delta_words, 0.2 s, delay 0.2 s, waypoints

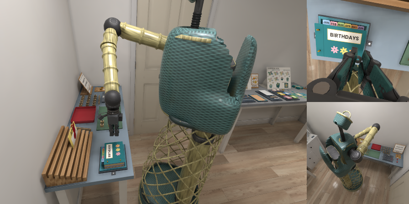R -180 645 730, 0 100 1, -9 -1 100, 13. Base. Camera 1596, 4 50 87, 100 -8 0

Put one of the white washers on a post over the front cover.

R right 37 down 14 near 84 tipnear 1 ccw 7 close 13 B500500501
